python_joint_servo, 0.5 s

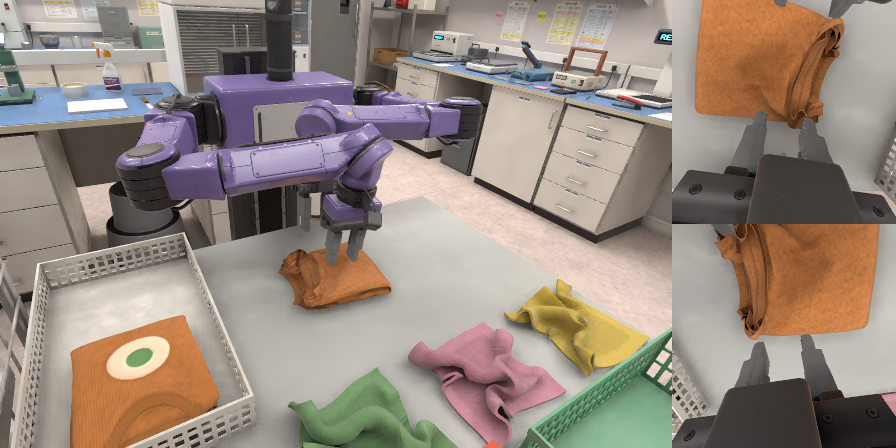R joints 89 24 98 96 -40 -131 -57, 461 -52 897, -7 -10 -99, 4 99 -10, 36. L joints 96 18 92 123 -62 -106 137, 338 -46 897, 20 -10 -97, -4 -99 10, 36. Torso joints 647. Base. Camera 968 -377 1319, -74 45 -51, 49 87 5
right.servo_j([1.549, 0.417, 1.708, 1.678, -0.702, -2.289, -0.995])
right.gripper.move(0.036)
left.servo_j([1.677, 0.319, 1.612, 2.145, -1.085, -1.850, 2.386])
left.gripper.move(0.036)
torso.move(0.647)
base.move(0.000, 0.000, 0.000)

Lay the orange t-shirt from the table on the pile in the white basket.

right.servo_j([1.550, 0.416, 1.708, 1.674, -0.701, -2.289, -0.997])
left.servo_j([1.677, 0.317, 1.611, 2.143, -1.085, -1.850, 2.386])
base.move(0.000, 0.000, 0.164)
